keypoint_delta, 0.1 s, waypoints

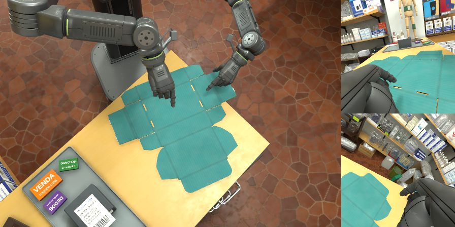R -5 901 410, 0 100 0, 42 0 -91, 61, tips 13 -11 103, 13 89 104, 5 37 63, -8 33 56, -18 33 50. L 169 1136 565, -57 82 -1, 32 23 92, 61, tips 13 11 103, 13 -89 104, 5 -37 63, -8 -34 56, -18 -33 50. Base. Camera 1184, 1 94 35, 100 -1 0

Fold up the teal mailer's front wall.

R500500500501499496498499504t500500500i501500500m500499501r500500500l500500500 L398484425555518503509519539t500500500i501500500m500501501r500500501l499500500 B500500500
